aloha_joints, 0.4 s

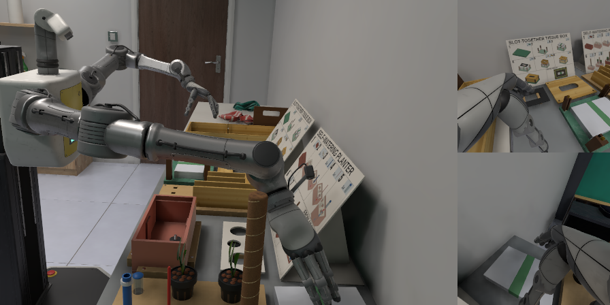R joints 77 69 -81 42 -112 58 -87, 779 -669 91, 40 3 -91, 8 -100 0, 104, tips 8 -17 129, 24 118 133, 7 120 131, -11 121 127. L joints 56 103 -60 108 -57 37 -165, 547 338 185, -4 -50 -87, -100 7 0, 104, tips 9 10 133, 25 -112 135, 7 -113 135, -11 -113 131. Torso joints 570. Base. Camera 536 -1301 539, 8 95 -30, 100 -7 5
[0.972, 1.790, -1.050, 1.888, -0.996, 0.647, -2.881, 1.00, 0.009, 0.010, 0.133, 0.025, -0.112, 0.135, 0.007, -0.113, 0.135, -0.011, -0.113, 0.131, 1.336, 1.207, -1.410, 0.725, -1.958, 1.011, -1.523, 1.00, 0.008, -0.017, 0.129, 0.024, 0.118, 0.133, 0.007, 0.120, 0.131, -0.011, 0.121, 0.127, 0.570, 0.000, 0.000, 0.000]

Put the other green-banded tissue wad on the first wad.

[0.972, 1.791, -1.050, 1.889, -0.996, 0.647, -2.881, 1.00, 0.009, 0.010, 0.133, 0.025, -0.112, 0.135, 0.007, -0.113, 0.135, -0.011, -0.113, 0.131, 1.282, 1.125, -1.406, 0.616, -1.954, 0.953, -1.534, 1.00, 0.008, -0.017, 0.129, 0.025, 0.122, 0.129, 0.007, 0.120, 0.131, -0.011, 0.121, 0.127, 0.571, 0.000, 0.000, 0.000]
